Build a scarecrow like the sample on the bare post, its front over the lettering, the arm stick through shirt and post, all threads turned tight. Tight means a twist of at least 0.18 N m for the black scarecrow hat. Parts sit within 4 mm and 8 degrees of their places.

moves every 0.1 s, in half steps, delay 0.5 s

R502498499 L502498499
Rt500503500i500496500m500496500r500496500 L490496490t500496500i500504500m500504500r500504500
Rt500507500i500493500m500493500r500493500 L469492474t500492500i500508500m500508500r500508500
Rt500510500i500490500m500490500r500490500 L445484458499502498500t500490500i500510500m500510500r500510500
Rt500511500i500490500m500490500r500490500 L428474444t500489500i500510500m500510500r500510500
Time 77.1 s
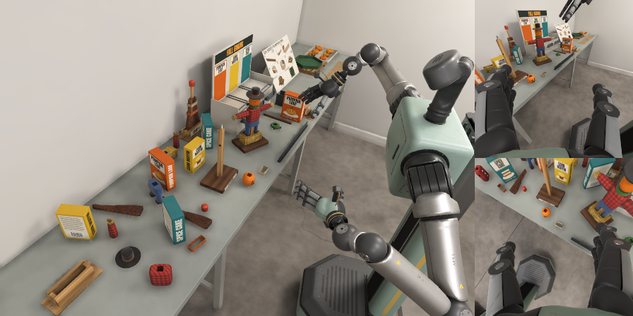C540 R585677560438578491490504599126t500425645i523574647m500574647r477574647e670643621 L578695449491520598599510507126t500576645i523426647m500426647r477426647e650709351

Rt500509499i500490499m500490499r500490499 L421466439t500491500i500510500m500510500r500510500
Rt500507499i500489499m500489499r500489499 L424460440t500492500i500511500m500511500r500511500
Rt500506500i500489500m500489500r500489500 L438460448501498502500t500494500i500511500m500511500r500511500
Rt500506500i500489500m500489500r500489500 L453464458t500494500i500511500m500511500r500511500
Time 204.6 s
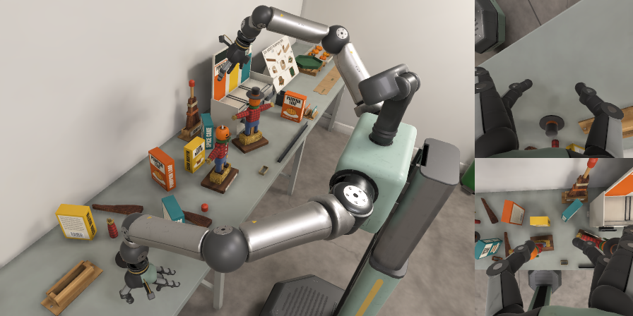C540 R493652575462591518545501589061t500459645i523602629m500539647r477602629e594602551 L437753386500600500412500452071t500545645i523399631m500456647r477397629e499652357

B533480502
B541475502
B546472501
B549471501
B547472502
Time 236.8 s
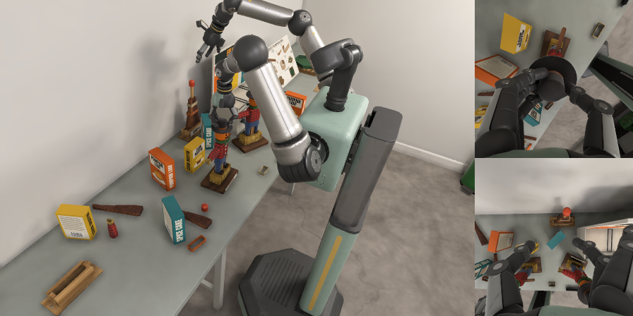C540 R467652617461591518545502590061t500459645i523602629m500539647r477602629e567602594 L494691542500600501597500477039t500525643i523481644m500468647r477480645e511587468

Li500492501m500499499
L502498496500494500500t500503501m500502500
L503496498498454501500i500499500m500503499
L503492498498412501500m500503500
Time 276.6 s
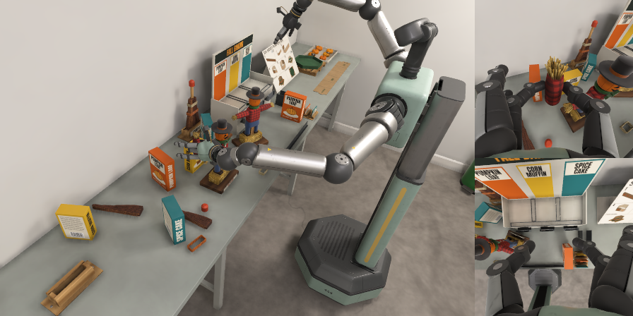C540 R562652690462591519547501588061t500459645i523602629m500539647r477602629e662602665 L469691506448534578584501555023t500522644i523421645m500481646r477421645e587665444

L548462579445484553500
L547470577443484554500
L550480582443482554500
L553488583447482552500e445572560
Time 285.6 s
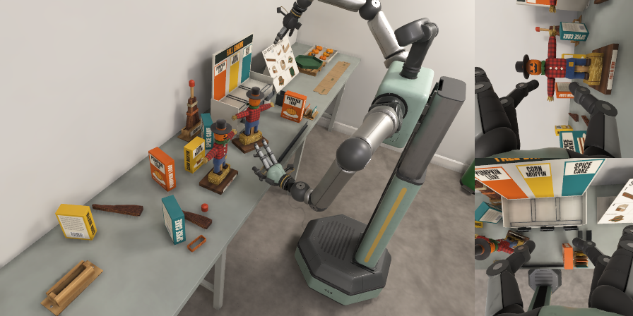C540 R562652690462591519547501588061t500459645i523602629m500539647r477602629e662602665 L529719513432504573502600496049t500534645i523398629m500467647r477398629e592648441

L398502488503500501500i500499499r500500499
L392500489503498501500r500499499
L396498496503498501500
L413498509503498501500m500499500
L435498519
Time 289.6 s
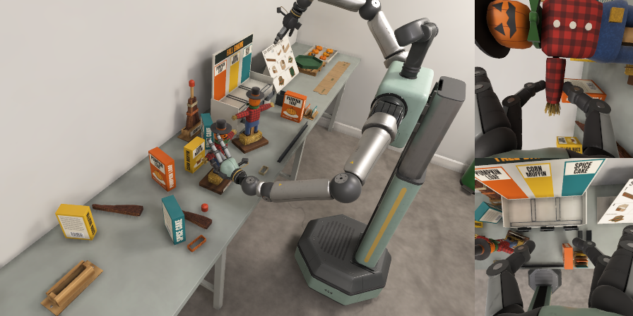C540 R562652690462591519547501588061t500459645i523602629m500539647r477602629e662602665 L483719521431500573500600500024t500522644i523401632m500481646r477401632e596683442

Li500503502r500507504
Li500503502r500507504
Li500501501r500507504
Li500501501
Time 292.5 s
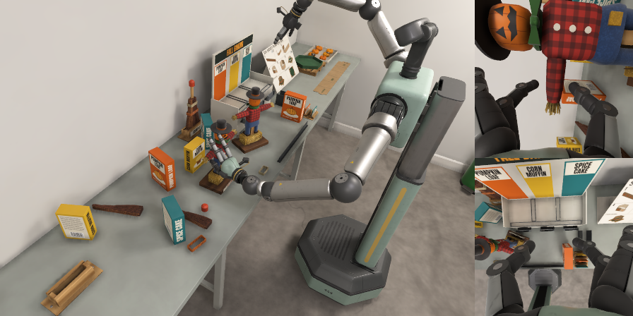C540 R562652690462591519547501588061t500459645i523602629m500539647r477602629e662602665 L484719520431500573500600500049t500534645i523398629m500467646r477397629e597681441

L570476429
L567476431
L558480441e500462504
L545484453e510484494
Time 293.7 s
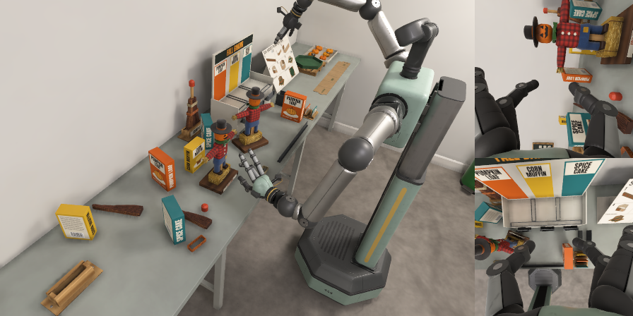C540 R562652690462591519547501588061t500459645i523602629m500539647r477602629e662602665 L513713490431500573500600501049t500534645i523397629m500467646r477397629e593647440

hold
hold
hold
hold
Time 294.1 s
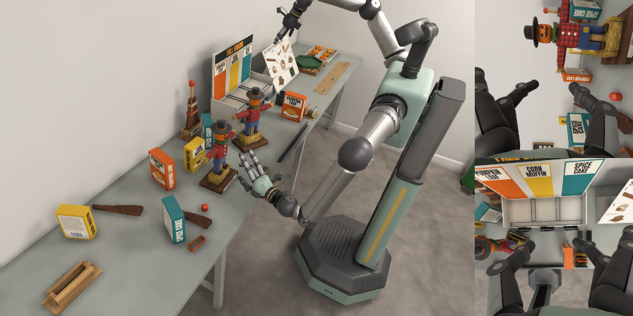C540 R562652690462591519547501588061t500459645i523602629m500539647r477602629e662602665 L513713490431500573500600500049t500534645i523397629m500467646r477397629e593647440

hold
hold
hold
hold
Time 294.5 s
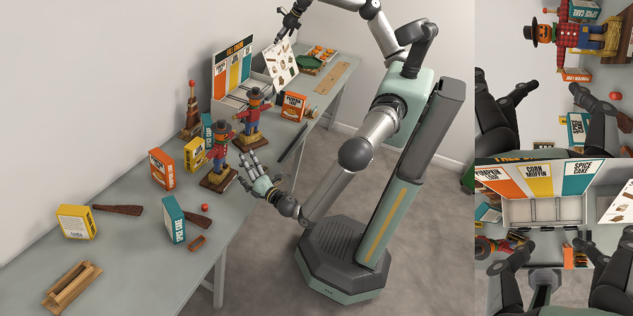C540 R562652690462591519547501588061t500459645i523602629m500539647r477602629e662602665 L513713490431500573500600500049t500534645i523397629m500467646r477397629e593647440

hold
hold
hold
hold
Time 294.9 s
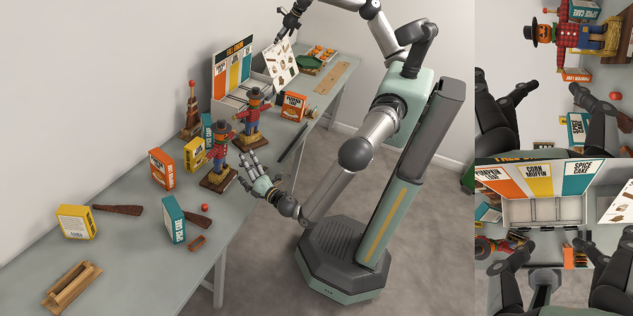C540 R562652690462591519547501588061t500459645i523602629m500539647r477602629e662602665 L513713490431500573500600500049t500534645i523397629m500467646r477397629e593647440

done
